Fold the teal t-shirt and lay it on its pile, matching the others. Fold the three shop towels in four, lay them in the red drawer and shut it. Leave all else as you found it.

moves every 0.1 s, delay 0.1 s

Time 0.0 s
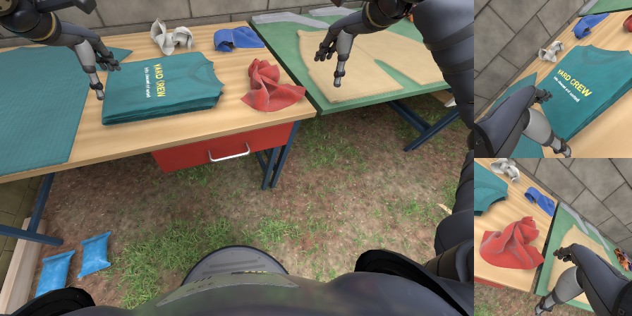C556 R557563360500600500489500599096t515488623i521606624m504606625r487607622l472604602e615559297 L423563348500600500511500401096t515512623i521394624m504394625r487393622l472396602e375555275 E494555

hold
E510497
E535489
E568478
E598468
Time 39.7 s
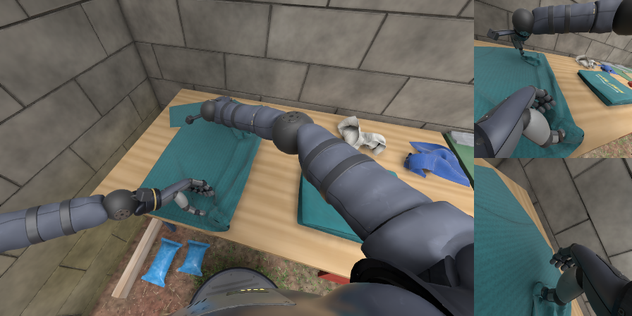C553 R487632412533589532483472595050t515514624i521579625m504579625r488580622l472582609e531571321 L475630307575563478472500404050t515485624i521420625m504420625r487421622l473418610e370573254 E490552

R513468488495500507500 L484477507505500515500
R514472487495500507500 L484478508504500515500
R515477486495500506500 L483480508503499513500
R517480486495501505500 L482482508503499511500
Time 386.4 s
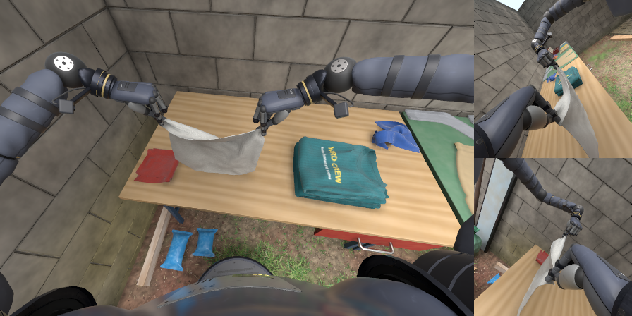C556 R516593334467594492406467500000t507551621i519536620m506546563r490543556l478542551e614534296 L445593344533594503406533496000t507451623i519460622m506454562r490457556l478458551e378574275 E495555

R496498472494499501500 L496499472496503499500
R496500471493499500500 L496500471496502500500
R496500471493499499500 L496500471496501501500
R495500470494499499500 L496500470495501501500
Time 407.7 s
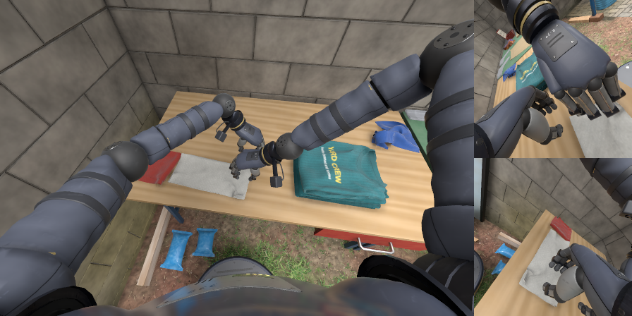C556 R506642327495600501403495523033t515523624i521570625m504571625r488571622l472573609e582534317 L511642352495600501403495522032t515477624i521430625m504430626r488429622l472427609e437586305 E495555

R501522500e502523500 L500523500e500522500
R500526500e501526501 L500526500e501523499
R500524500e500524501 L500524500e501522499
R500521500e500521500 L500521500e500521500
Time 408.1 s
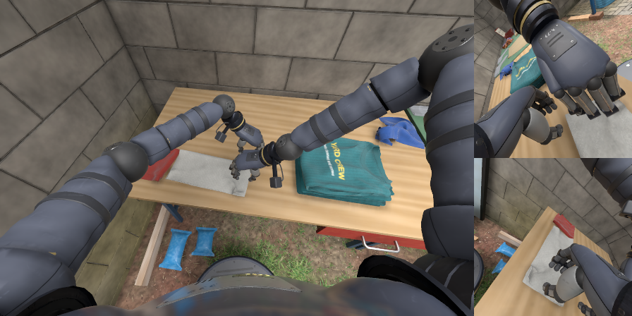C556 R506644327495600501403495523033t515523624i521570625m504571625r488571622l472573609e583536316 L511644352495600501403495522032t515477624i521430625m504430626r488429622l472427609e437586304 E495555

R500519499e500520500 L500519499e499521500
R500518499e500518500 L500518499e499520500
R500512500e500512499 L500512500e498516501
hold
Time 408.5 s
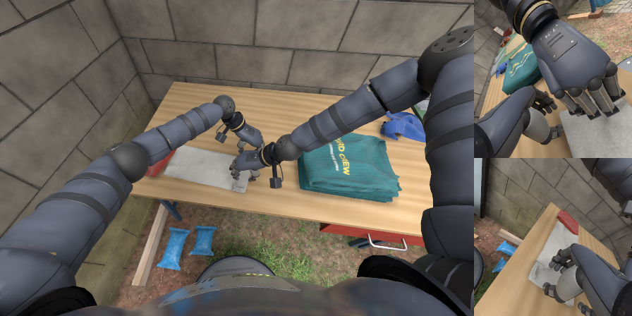C556 R506643327495600501403495523033t515523624i521570625m504571625r488571622l472573609e583536317 L511643352495600501403495522032t515477624i521430625m504430626r488429622l472427609e437586304 E495555

hold
hold
hold
R500501500
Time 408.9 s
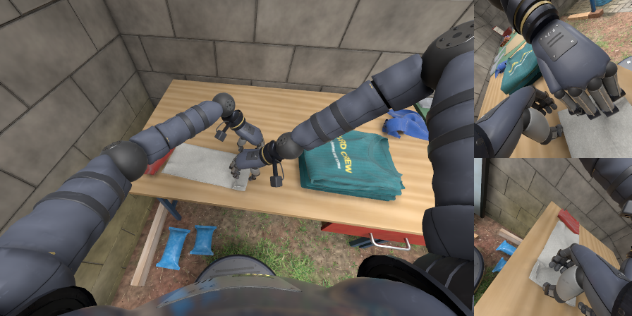C556 R506642327495600501403495523033t515523624i521570625m504571625r488571622l472573609e583534316 L511642352495600501403495522032t515477624i521430625m504430626r488429622l472427609e436586305 E495555

L500501500
R500503500 L500503499
R499505500 L500505499500501500500
R499507500500500501500 L501507499
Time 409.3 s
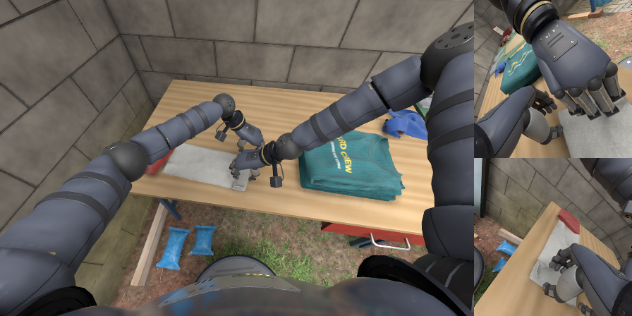C556 R506642326495600501403495523033t515523624i521570625m504571625r488571622l472573609e583535316 L511642352495600501403495522032t515477624i521430625m504430626r488429622l472427609e437586304 E495555

R500509500 L501509498
R500510500500501501500 L500510498
R499509500 L500509498500501500500
R499509500500500501500 L501509498
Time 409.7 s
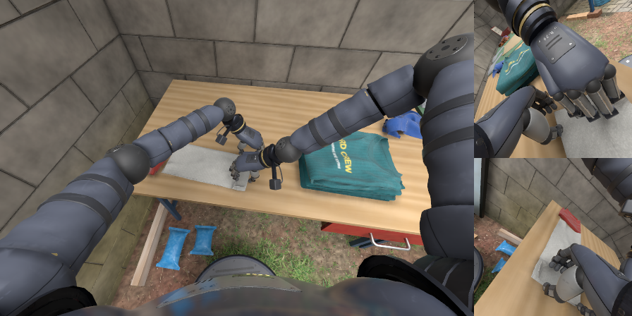C556 R506646327494600501403494523033t515523624i521570625m504571625r488571622l472573609e584539317 L511646351495600501403495523032t515477624i521430625m504430626r488429622l472427609e437587304 E495555

R499509500501500501500 L501509498
R499508500501501501500 L500508498
R499507500500501501500 L501507498501501499500
R500505501500500501500 L500505499
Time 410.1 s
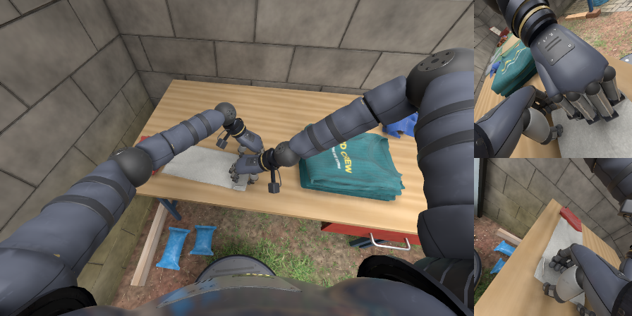C556 R505650327492600502403492524033t515523624i521570625m504571625r488571622l472573609e585544317 L512650351495600501403495524032t515477624i521430625m504430626r488429622l472427609e438589303 E495555

R500503500 L500503500500500500500
hold
hold
R499503501t500501500i500499500m500499500r500498500l500499500 L499502500t501498500m500502500r500502500l500502500
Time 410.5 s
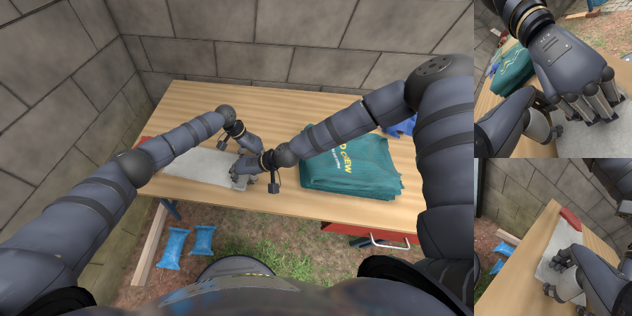C555 R505651327492600502403492524033t515523624i521570625m504571625r488571622l472573609e585546317 L512651351495600502403495525031t515477624i521430625m504430625r488429622l472427609e439590303 E495555

Rt500504500i500496500m500495500r500495500l500495500 L498502501t500495500i500503501m500505500r500506500l500505500
R498503501 L497502501l501505500
R497503501i500496500m500495500r500495500l500495500 L496502501t500495500i500504500m500505500r500506500l501505500
R496503501t500505500i500496500m500495500r500495500l500494500 L495503502t500496500i500507499m500505500r500506500l500505500
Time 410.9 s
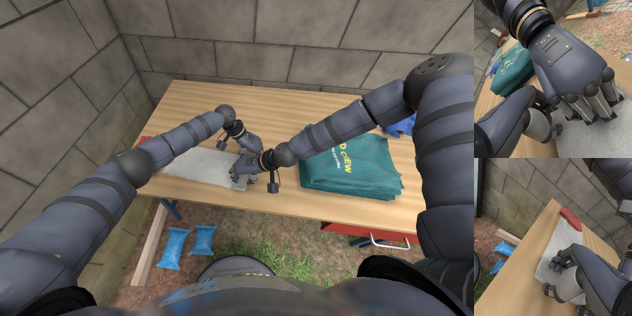C555 R504651327492600502403492524030t515523624i521567625m504567625r488567622l472569610e584545318 L512651351496600502403495525026t515473624i521431626m504434625r488434622l472431609e438590303 E495555

R495503501i500496500m500495500r500495500l500494500 L494503502t500496500i500507500m500505500r500506500l500505500
R496503501t500505500i500496500m500495500r500495500l500494500 L494502502t500496500m500505500r500506500l500505500
R496503501t500506500i500495500m500495500r500495500l501494500 L495502501t500496500i500505500m500505500r500506500l500505500
R496503501t500506500i500495500m500495500r500495500l501494500 L495502502t500496500i500507499m500505500r500506500l500505500
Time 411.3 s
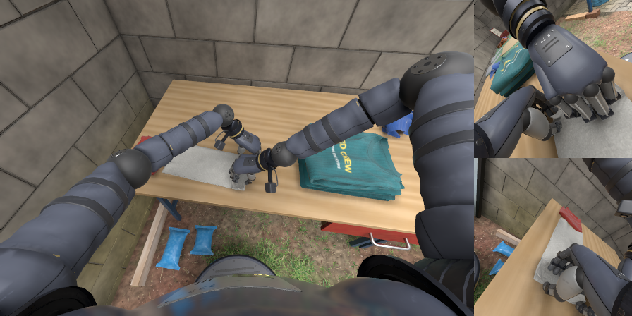C555 R503651328492600502403492524022t515525625i521563625m504561625r488561622l472562610e583545318 L510651351496600502403496525015t515468624i521437626m504440626r488441622l472437609e437590303 E495555

R496503501t500507500i500495500m500495500r500495500l500494500 L495502502t500496500i500507500m500506500r500506499l500506500
R496503501t500508500i500495500m500495500r500495500l500494500 L495502502t500496500i500506500m500506500r500506499l500506500
R496503501t500508499i500495500m500495500r500495500l500494500 L495502501t500496500i500506500m500506500r500505500l500506500
R497503501t500509499i500495500m500495500r500495500l500494499 L496502501t500495500i500508499m500506499r500505500l500506500
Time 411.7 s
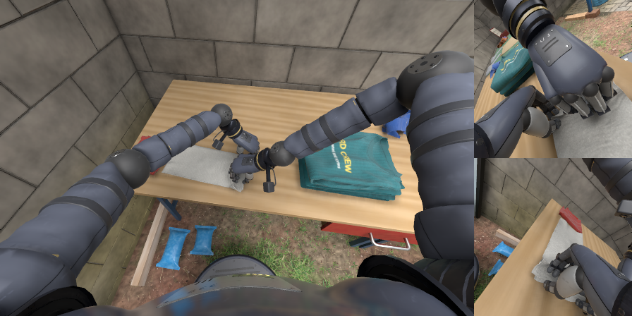C555 R502650328492600502403492524012t515529625i521556625m504555625r488555622l472555610e582545319 L509651351496600502403495525004t515464624i521443626m504447626r488449621l472444609e437590303 E495555

Rt500508499i500495500m500495500r500495500 Lt500494500i500508499m500506499r500503500l501505500
R499502500t500507500i500494500m500495500r500495500 Lt500496499m500503499
Rt500507499i500494498 Lt501484494i499510496m501507497
Rt500508499 Lt503471488i498516494m501510495
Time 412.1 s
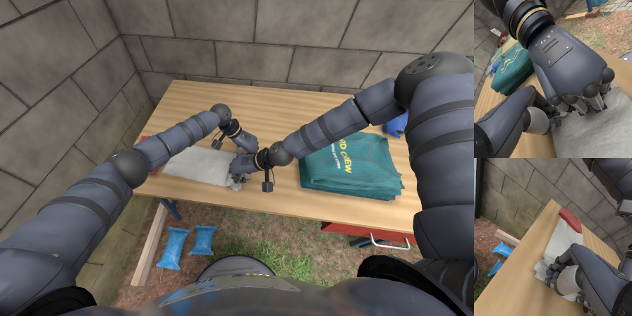C555 R501651328492600502403491524000t515535625i521550626m504550626r487548622l472549609e581546319 L508651352496600502403495525000t515464626i521448626m504450627r488453622l473451610e436590303 E495555

Rt501509498i500499500m500497498 Lt504462482i498520491m501513493
Rt502521492i499493497m500493496
Rt504532485i498486493m501490494
Rt505534483i498483492m502489494
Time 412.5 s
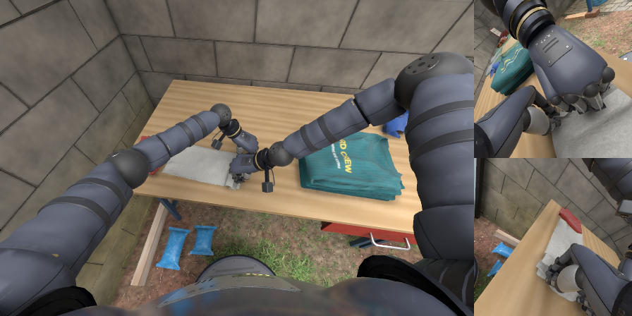C555 R501651328492600502403491524000t514539625i521548625m504549626r488547622l472549609e582546319 L508651352495600502403495525000t515463625i520449626m508450627r488453622l473451609e436590303 E495555

R500501501t505529485 L499501501
R499498501i496484492 L498499501
R498495501t505526486i496483492m502493496 L497497501
R496492501500500499500 L496493501500500499500
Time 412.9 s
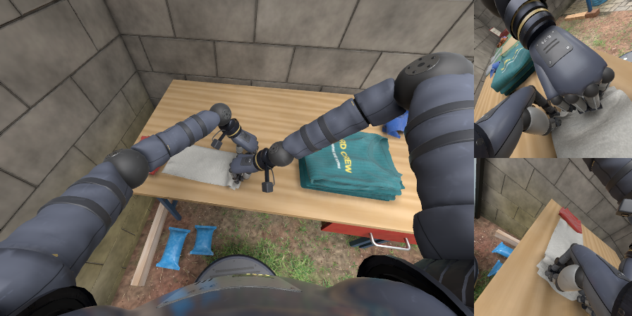C556 R501650328492600502403491524000t513547622i522548625m503545624r488547622l472549609e581546318 L508650352495600502403495525000t516463625i520449626m509450627r488453622l473451609e436590303 E495555

R495490500 L495489501499500498500
R495490500500500499500 L495489500499500498500
R496490500499500499500 L495489500
R496489501499500499500t502494502i499503500m501505501r500504500l501504500 L496490501500500499500
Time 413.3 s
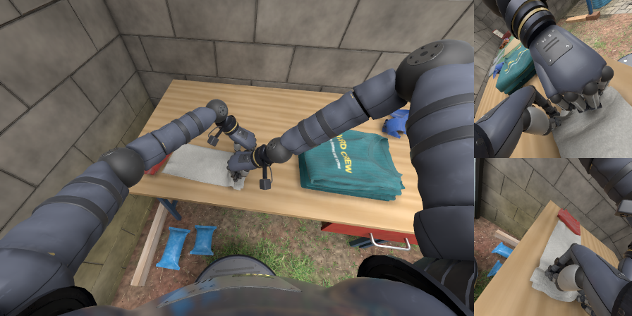C556 R499647328493600502403493524000t513548622i522548625m503546624r488547622l472549609e579541319 L506647352497600501403497525000t516463625i520449626m508450627r488453622l473451609e433589303 E495555

R496490501500500499500t501494502i499503501 L496490501500500498500
R496491501500500499500t500494501 L496491501
R497493500t500501499i500497499m500501500 L497492501499500499500
R498495500t500500499 L498494500
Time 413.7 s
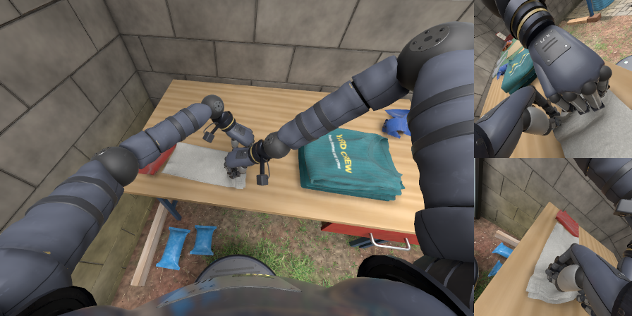C556 R497642329494600501403494524000t514545623i522552626m504549625r488550622l473552609e575535319 L504642352499600501403499525000t516463625i520449626m508450627r488453622l473451609e431588303 E495555

R499497500m500501501 L498497500
Rm500502501
R500499500500500499500i499498500
hold
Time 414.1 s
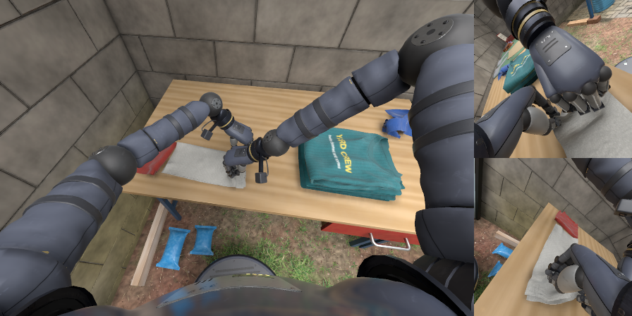C556 R497641329494600501403494524000t514545622i523551626m504548625r488551622l473553609e575534319 L504641352500600500403500525000t516463625i520449626m508450627r488453622l473451609e430587303 E495555

L500500500
R500501500t500498500i501502500m499503501r500501500l499501501
R502502500500500501500t500490501i502508501m499509501r500508501l498508501
R504503500t500480502i502518502m499519502r500517501l499516501
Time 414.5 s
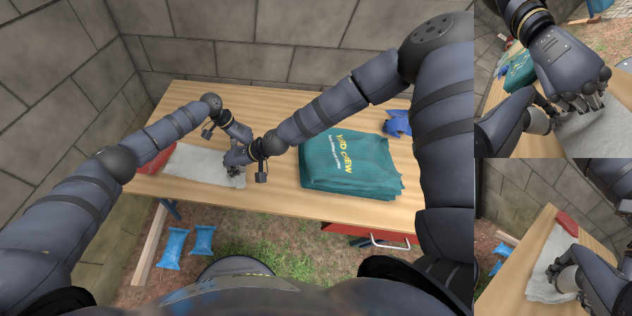C556 R497641329495600501403495524000t514544622i522551626m503550625r488551622l473553609e574533319 L504641352500600500403500525000t516463625i520449626m508450627r488453622l473451609e430587303 E495555

R505503500500500501500t500478501i502523501m500519501r500520500l501520500
R505504501500499501500i499519499m501512499r500512499
R505504501501499501500t500493500i498506498m501508499r500507499
R505503501501500501500t501498500i498504498
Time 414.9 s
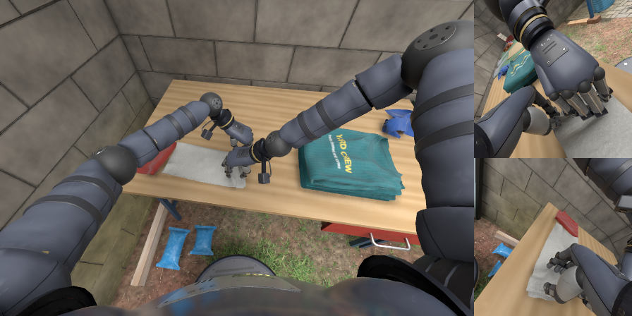C556 R499642329494600501403494524033t514522624i524570627m503570626r487570622l472573610e577536318 L504641352500600500403500525000t516463625i520449626m508450627r488453622l473451609e430587303 E495555

R505503500500500501500m500502500
R505504500500500501500r500501500
R505504501500500501500
R505503501t501501501i499499500m501500500
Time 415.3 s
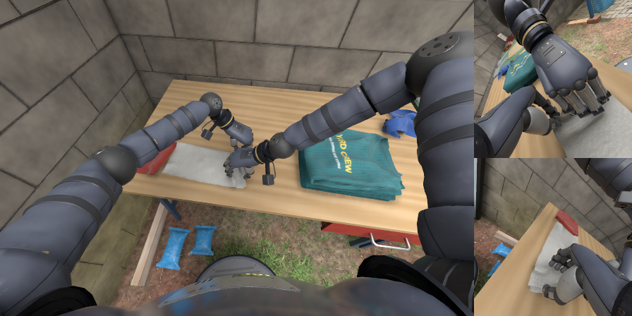C556 R501644329492600502403492523039t514520624i522574626m503573625r487573622l473575610e581539318 L504641352500600500403500525000t516463625i520449626m508450627r488453622l473451609e430587303 E495555

R505503501501499501500
R504503500
R504503500500500501500
R504503500500500501500
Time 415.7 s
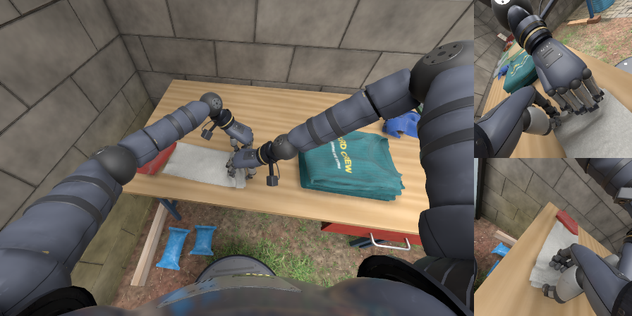C556 R503645330491600502403491523038t515521625i521573626m504573625r487573622l473575610e584541317 L504641352500600500403500525000t516463625i520449626m508450627r488453622l473451609e430587303 E495555

R503502500500500501500
hold
hold
R499501500 L500500500
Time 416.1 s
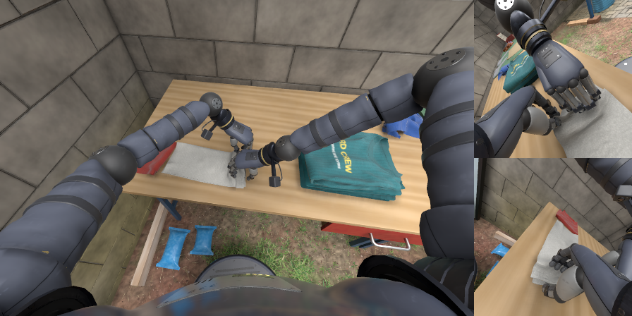C556 R504646330490599502403489523037t515521625i521573626m504573625r487573622l473575610e587543316 L504641352500600500403500525000t516463625i520449626m508450627r488453622l473451609e430587303 E495555

R499503500 L500501500
R500505500 L501502500
R500506500 L501503500e500498501
R500506500 L501503500
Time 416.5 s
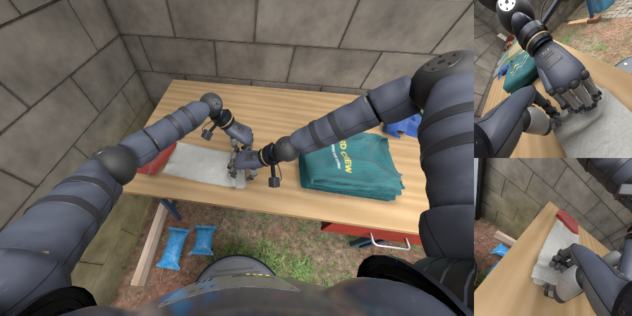C556 R504647330490599502403489523037t515521625i521573626m504573625r487573622l473575610e587544316 L504641352500600500403500525000t516463625i520449626m508450627r488453622l473451609e430588303 E495555

R500507500 L501502500
R500506500 L501503500
R500505500 L501503500
R500504499
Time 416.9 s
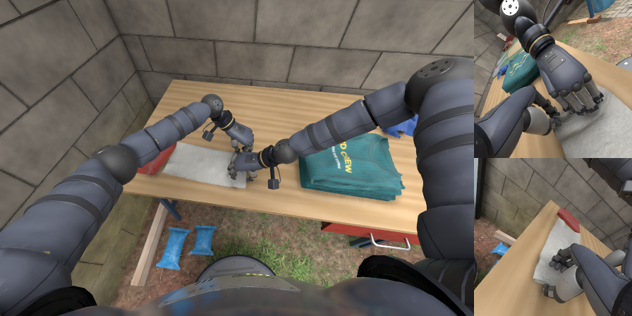C556 R504650330490599502403489523037t515521625i521573626m504573625r487573622l473575610e587547317 L504642353500600500403500525000t516463625i520449626m508450627r488453622l473451609e431587303 E495555

R500505499 L501501500
hold
hold
hold
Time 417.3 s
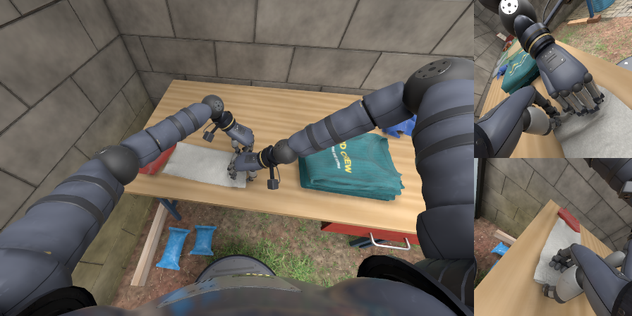C555 R504650330490599502403490523038t515521624i521573626m504573625r487573622l473575610e586547317 L505643353500600500403500525000t516463625i520449626m508450627r488453622l473451609e431587303 E495555

hold
R499505499499500498500t500504500i500495500m500495500r500496500l500497500
R498504500499500495500t500511500i500489500m500489500r500489500l500490500
R497504500t501508499i500496499m500498499r500494500l500494500
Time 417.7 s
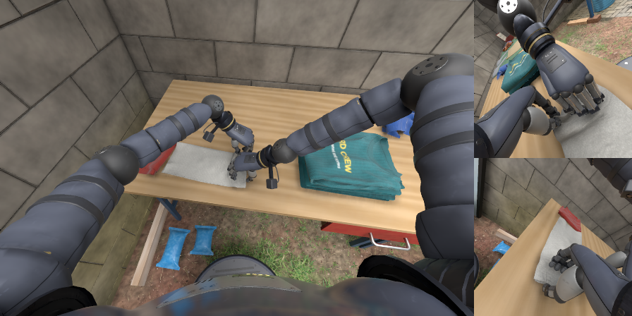C555 R504651330493600502403493523034t515522624i521570626m504570626r487571622l473573610e584546318 L504643353500600500403500525000t516463625i520449626m508450627r488453622l473451609e431587303 E495555

R496504501t502522494i500491497m500496498r500494500l500494499
R497503500t503532489i500485495m500492497r500495500l500495499
R497502500500500502500t503529489i499485496l500496500 L500500500
R497500501500500502500t502516493
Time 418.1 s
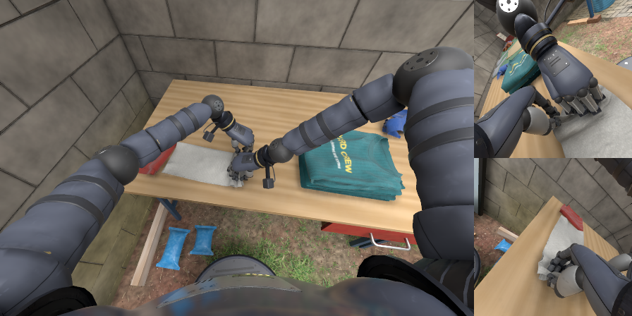C556 R502651330495600501403494523002t516544619i521559623m504562623r487562622l472564609e580544319 L505643353500600500403500525000t516463625i520449626m508450627r488453622l473451609e431587303 E495555

R497501501500500502500t502515493i499488496m500495498r500497500l500497500
R498501500t502512495i500489497m500495499r500497500l500496500
Rt502509497i500491498m500496500
Rt501505499i500492498r500498500l500498500
